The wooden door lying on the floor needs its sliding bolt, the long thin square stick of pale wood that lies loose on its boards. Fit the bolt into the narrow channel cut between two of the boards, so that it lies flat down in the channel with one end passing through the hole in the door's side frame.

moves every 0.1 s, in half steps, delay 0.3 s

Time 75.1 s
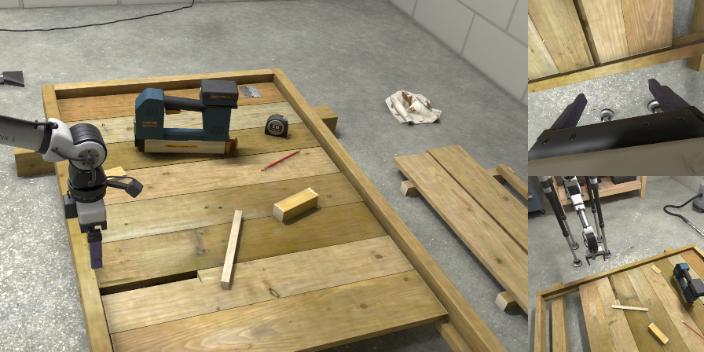C536 R440718478500600501535501406110e366617446

hold
R501500502
R505498514502498499500
R514494536506496499500
R524490561513492499500
R535484585517488498500
R539480604519484496500
R546470624522482495500
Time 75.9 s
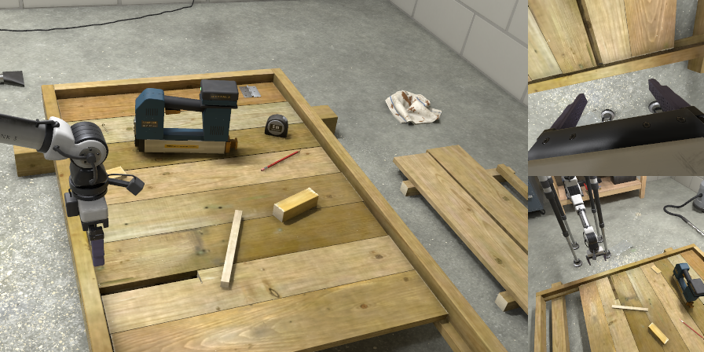C536 R441717482500600503537503407110e369617447

R549460639526478494500
R551450650528474494500
R551442658529472492500
R550434660529468492500
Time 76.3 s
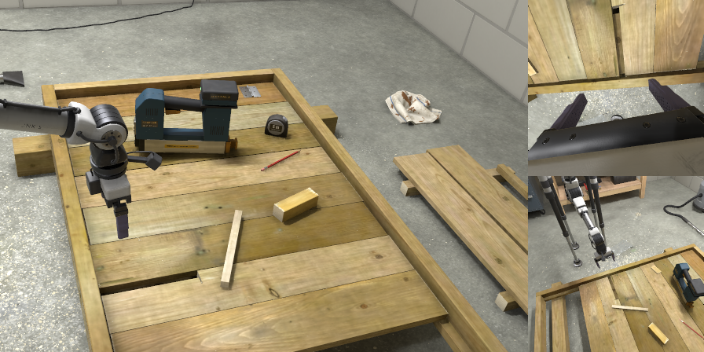C536 R450713504502599517547514413110e380619451

R547426655529466492500e588490537
R543420648525464492500e594484535
R540420633523464489500e600478530
R534420625519462488500e602470530
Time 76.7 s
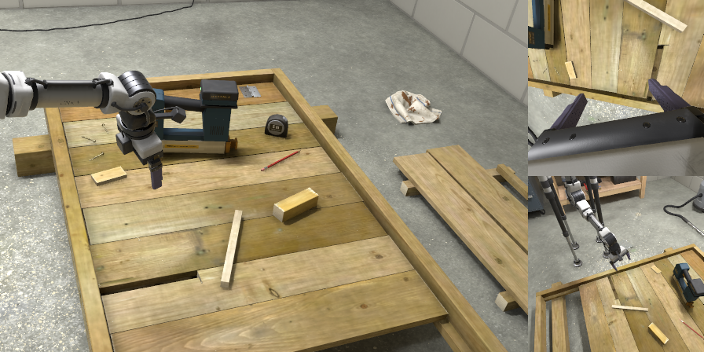C536 R459701535501593536565527429110e396618459

R533426603515462489500e600464528
R535432585511464490500e601456526
R538440567509466490500e597450523
R542448547503468488500e594444518
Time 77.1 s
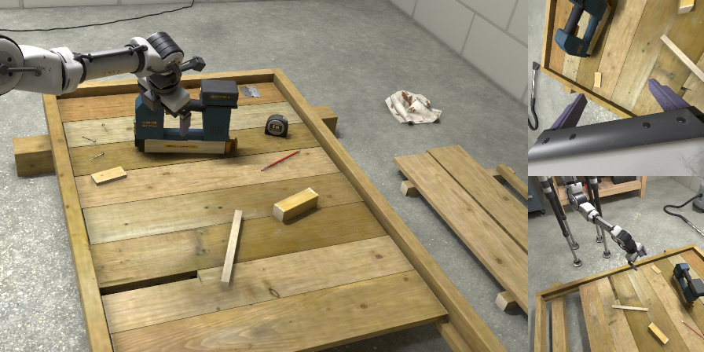C536 R466685561497588548582530452110e416612465

R547454528499470487500e589442515
R557460512497474487500e584438510
R563466496495480486500e578438508
R569470488493482488500e570434507
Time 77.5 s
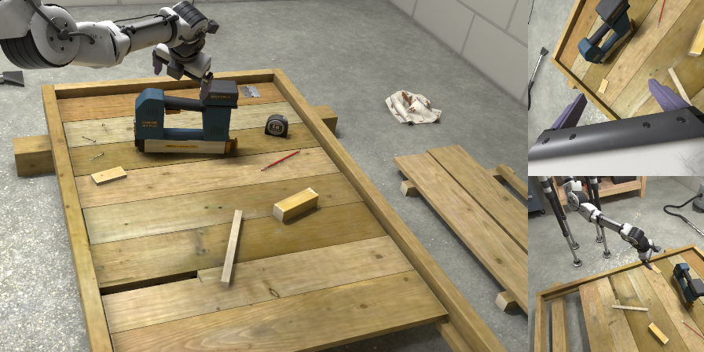C536 R474674574492586550593524474110e435601470

R573472476491486487500e565434505
R577472469491490487500e559438504
R576472467491492487500e549440499
R572472464490494489500e543446500
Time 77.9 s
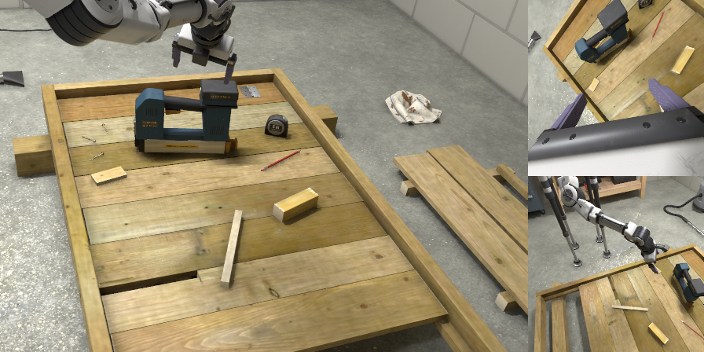C536 R487667573493589545598515487110e449588471

R568474465490496489500e535450500
R559476467492498492500e529458499
R550480473494498492500e523466499
R541484477495500495500e517474498
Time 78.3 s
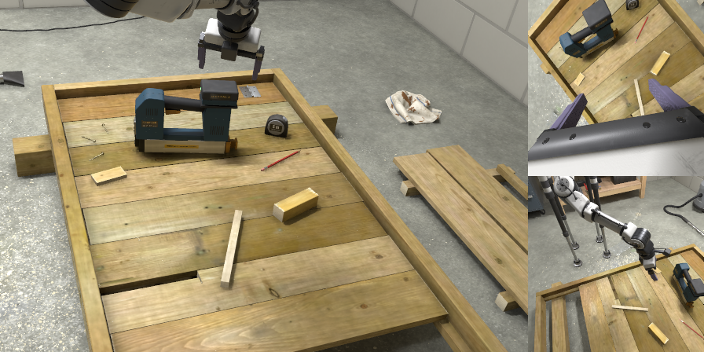C536 R502662566498592538599506491110e458577471

R528488484497500497500e510482500
R514492491499500498500e506490499
hold
R500500500
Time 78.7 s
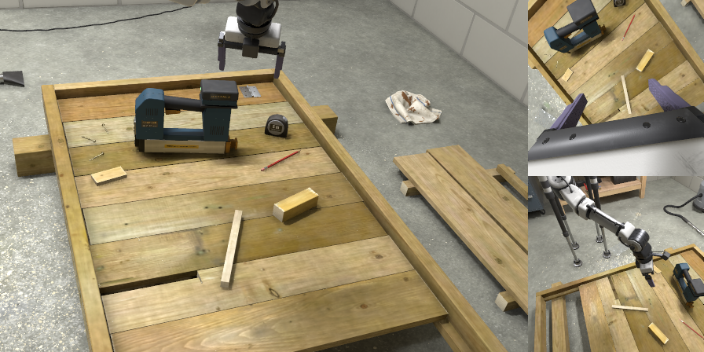C536 R512658560502594535600501491110e462572471

hold
hold
hold
R500502500
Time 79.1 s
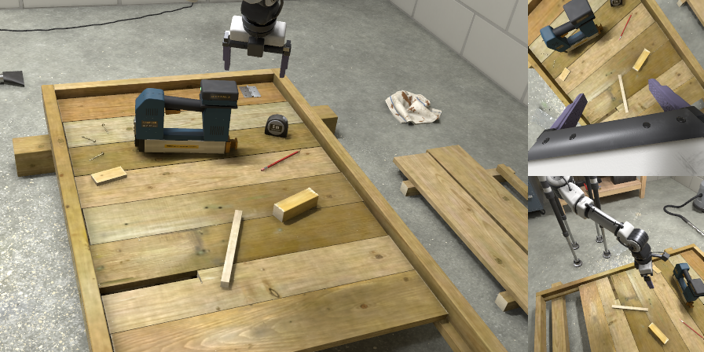C536 R513658560503594534600500492110e462571470

R500508500e500508502
R500516502e500516502
R498524501e502526500
R500530500e502532500
R500538498e500538500
R500544500e499540504
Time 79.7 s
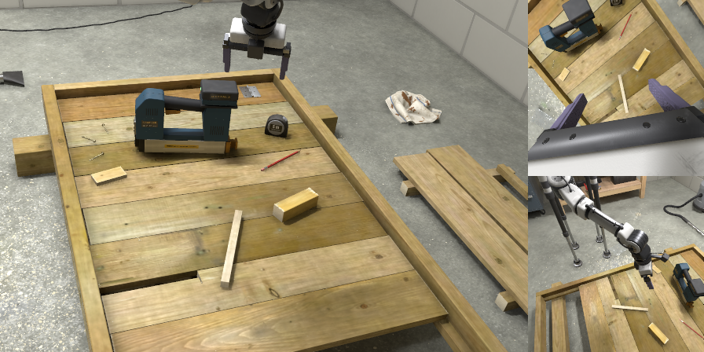C536 R513661560503594534600500492110e462574471

R500550502e496544507
R500548500e499544506
R500544498e500542502
R500540498e500540500
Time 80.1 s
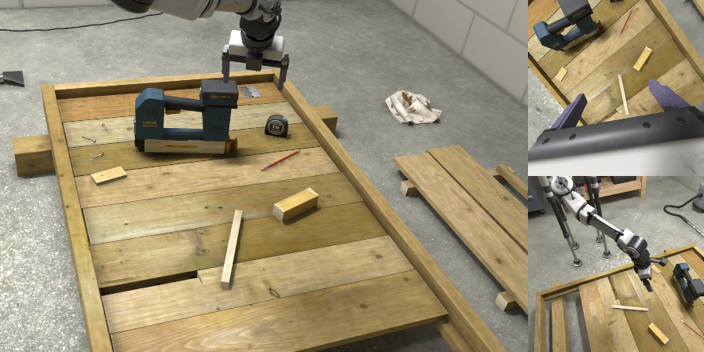C536 R513668560503594534600500492110e461582471

R500536500e500538500
R500536500e502538500
R502538500e502538500
R500540500e502540500
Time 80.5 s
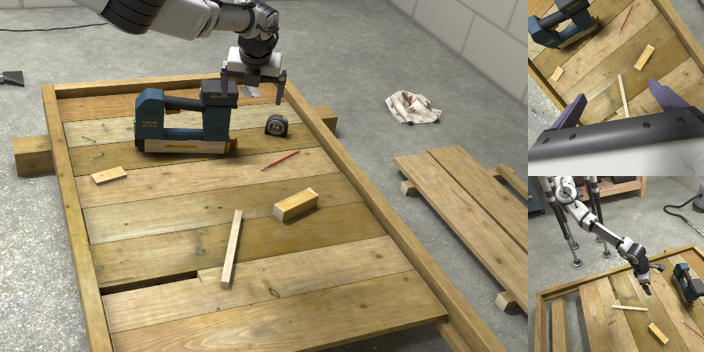C536 R513677560503594534600500492110e461590471

R500540500e500540500
R500538500e500540500
R500540500e500540500
R500540500e500542500
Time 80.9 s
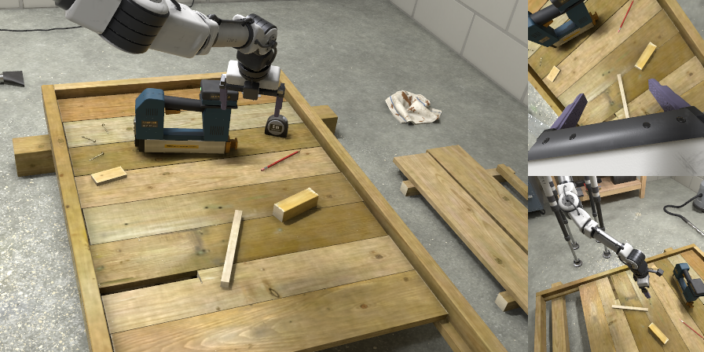C536 R513685560503594534600500492110e461598471

R500540500e500542500
R500542500e500540500
R500542500e501540502
R500542500e500542502
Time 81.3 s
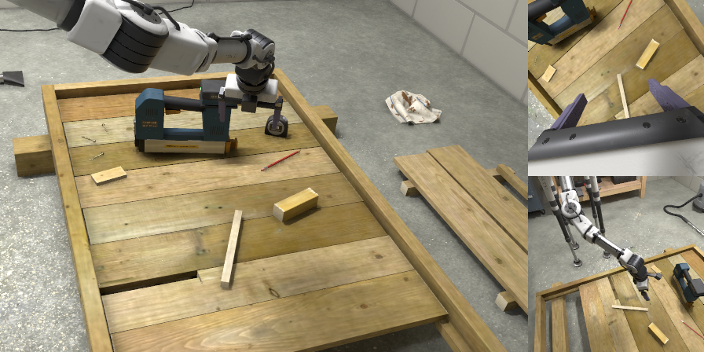C536 R513693560503594534600500492110e461606471

R500538500e500540500
R498540500e500540500
R500538500e502538500
R500540500e502540500
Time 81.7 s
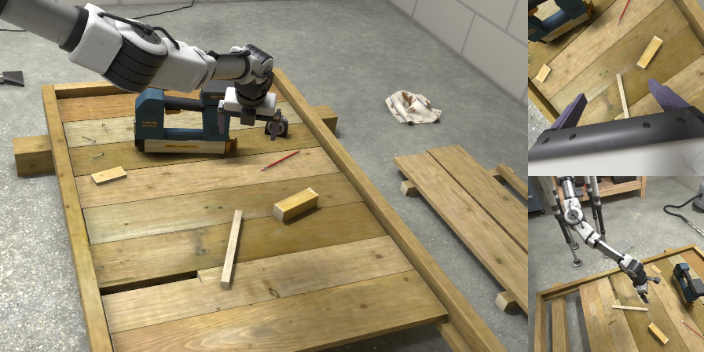C536 R513702560503594534600500492110e461614472

R502540500e502542500
R500542500e500544500
R500542500e500542500
R500542500e500542500
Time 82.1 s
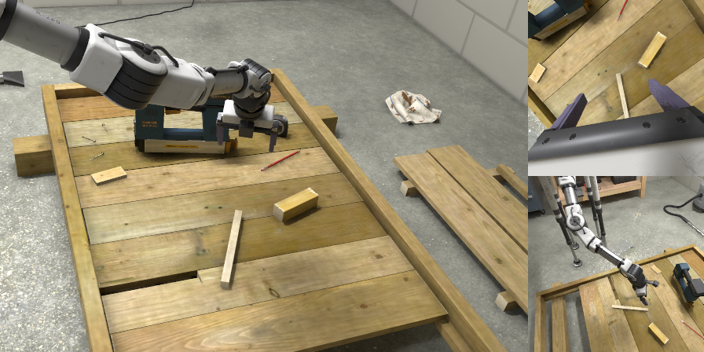C536 R513710560503594534600500492110e461622472

R500542500e502542500
R500544500e500544500
R500542500e500544500
R500542500e500542500
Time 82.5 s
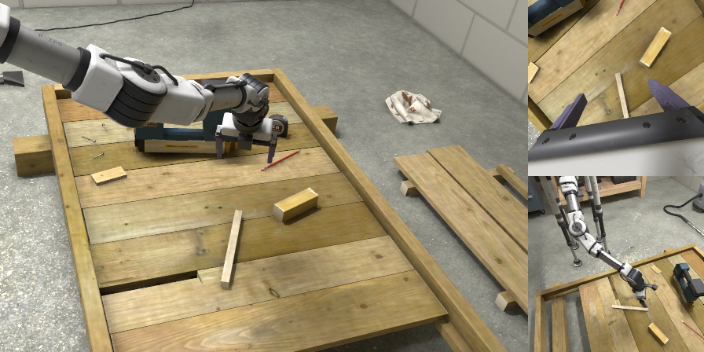C536 R513717560503594534600500492110e461631471

R500542500e500542500
R500544500e500542500
R500544500e500544500
R500542500e500544500
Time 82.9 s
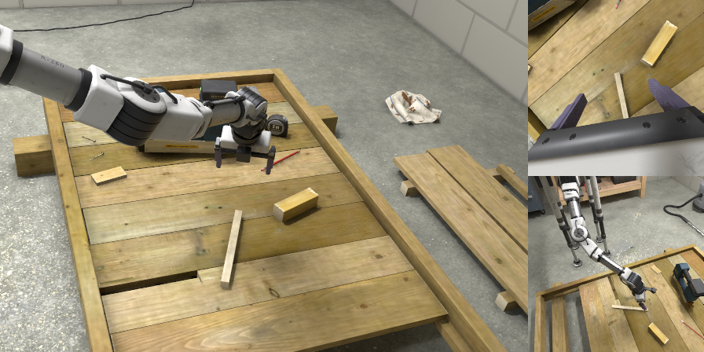C536 R513726560503594534600500492110e461639471

R500540500e500542498
R500540500e500542500
R500540500e500540500
R500540500e500540500
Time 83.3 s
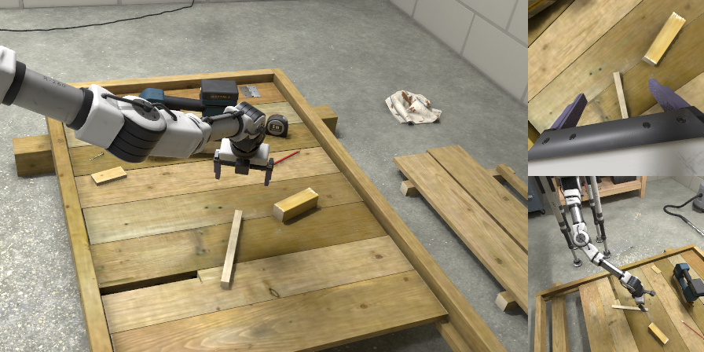C536 R513734560503594534600500492110e461648471

R500542500e502540500
R500542500e502542500
R500540500e500542498
R500534500e503540497
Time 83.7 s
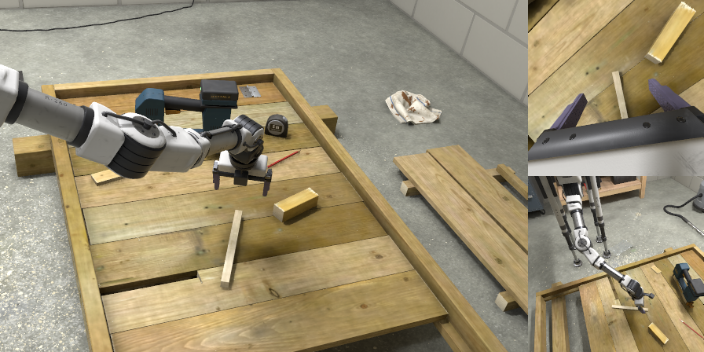C536 R513742560503594534600500492110e461656471

R500528500e503534495
R500518500e503524497
R500510500e500512498
R500504500
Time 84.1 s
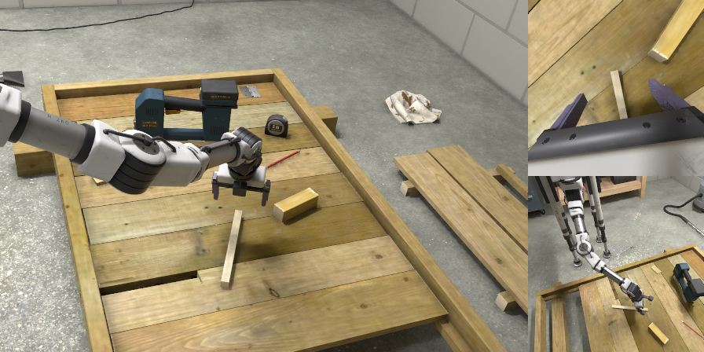C536 R513751560503594534600500492110e462664471

hold
hold
R497518495500500500460
R496536491500502500460
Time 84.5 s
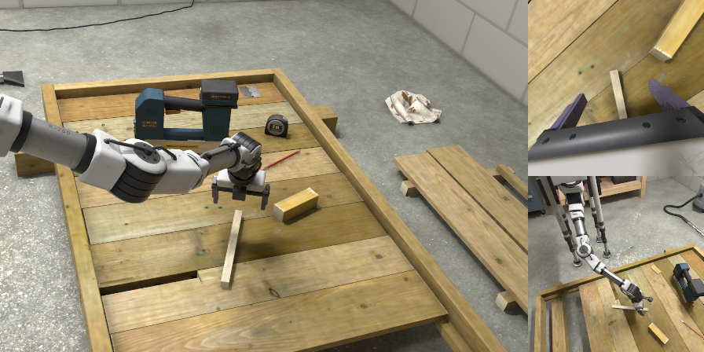C536 R513752560503594534600500492110e462665470

R495548486500502500460
R497548487500502500500
R498542491500502500460
R499536496498500500462
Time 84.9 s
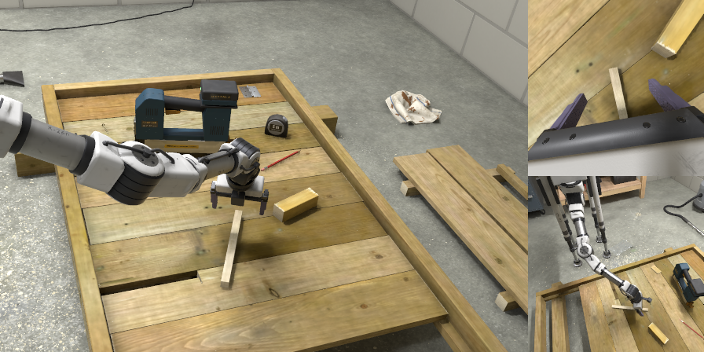C536 R512758558503594534600500491108e460668471

R500528500500500500500
R500526502
R500516502
hold
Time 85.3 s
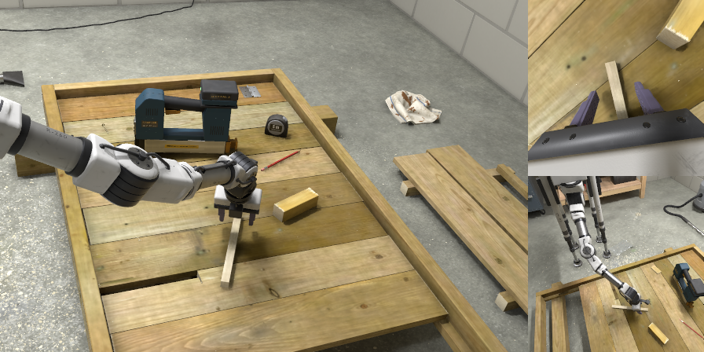C536 R512765557503594534600500491055e457671475

hold
hold
R500500498498500500460
R500500500498500500460
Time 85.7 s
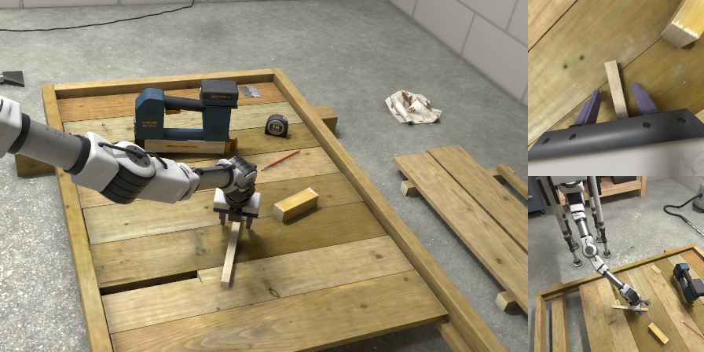C536 R512767557503594534600500490055e456672477

R500500500500500500460
hold
R500502500500500500460
R500502500500500500466
R500500500
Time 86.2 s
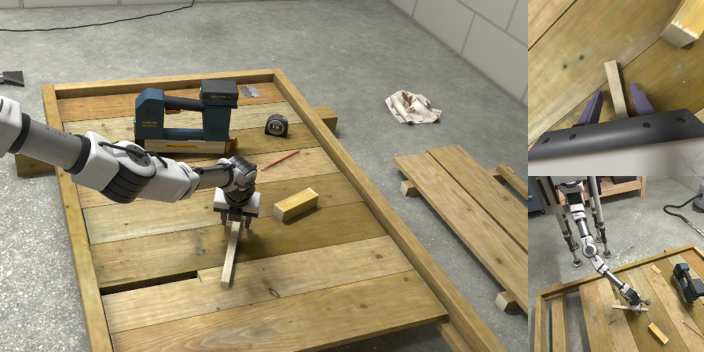C536 R512767557503594534600500490027e456671477

hold
hold
hold
hold
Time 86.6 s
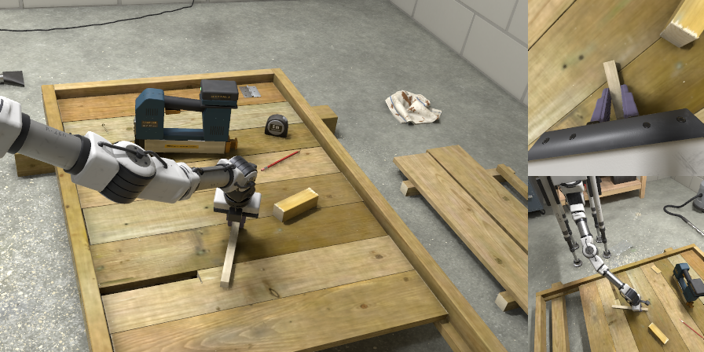C536 R512767557503594534600500490019e456671477

hold
R497482497500506500500
R494466492500514498500
R494460484500524498500e527488430
R491470477500530498500
R494482472500532498500
R497490470500534498500
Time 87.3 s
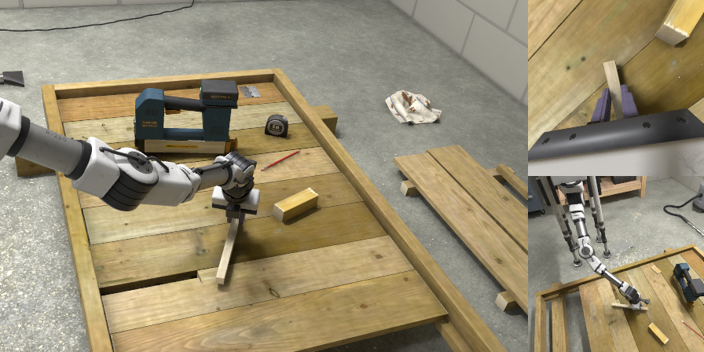C536 R511761555508594533598499479019e460671468

R496496466500536498500
R495498462500536498500
R494496457500536498500e497506452
R490498455500536498500e495508453
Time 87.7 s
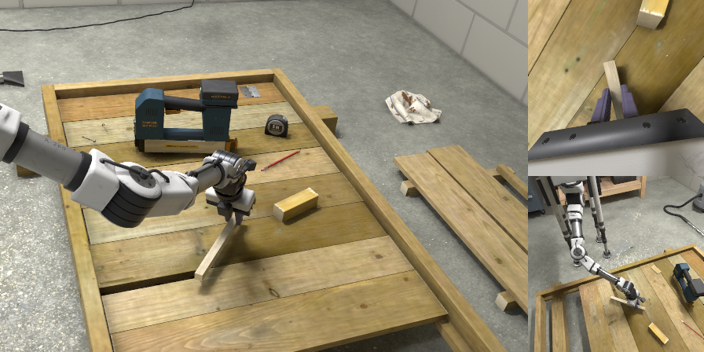C536 R510759549518594530590497456019e461671457

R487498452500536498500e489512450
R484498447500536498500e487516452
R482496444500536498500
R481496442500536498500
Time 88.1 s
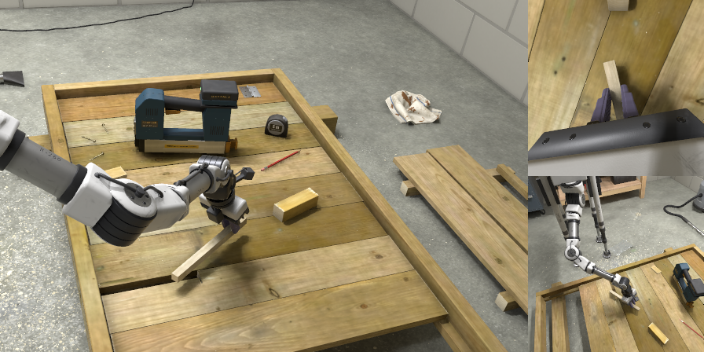C536 R508759541526593526578496437019e460673447

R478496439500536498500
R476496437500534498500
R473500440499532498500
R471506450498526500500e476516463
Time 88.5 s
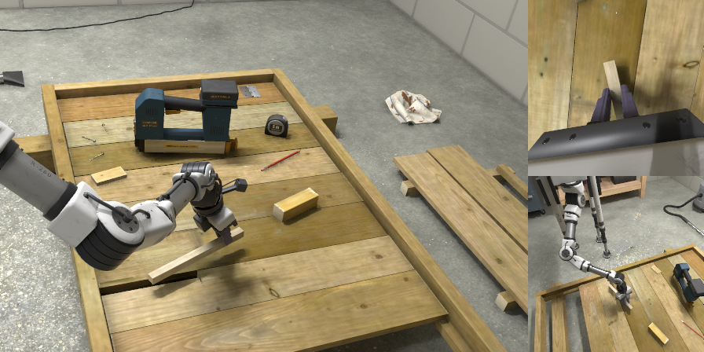C536 R503757527534592518557495418005e455677437

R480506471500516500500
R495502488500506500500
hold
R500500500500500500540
